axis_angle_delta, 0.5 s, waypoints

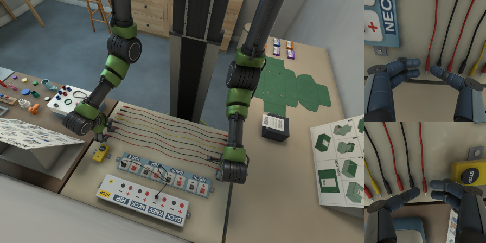R 382 -307 25, -1 1 -100, 100 -1 -1, 17, tips 0 -18 129, 12 16 131, -12 17 131. L 389 280 25, 0 0 -100, -100 1 0, 17, tips 0 17 129, 12 -17 131, -12 -16 131. Base. Camera 664 124 810, -52 -10 -85, -28 96 6

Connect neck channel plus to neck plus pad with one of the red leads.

right position: -0.1 -0.1 -3.3; rotation: -0.01 0.10 0.99 0.5; gripper: 1.7; thumb: 0.0 -0.1 0.0; index: 0.0 0.0 0.0; middle: 0.0 0.0 0.0
left position: -0.3 0.1 -2.8; rotation: 0.00 0.03 -1.00 1.6; thumb: 0.0 0.0 0.0; index: 0.0 0.0 0.0; middle: 0.0 0.0 0.0
base: 0.0 0.0 0.0
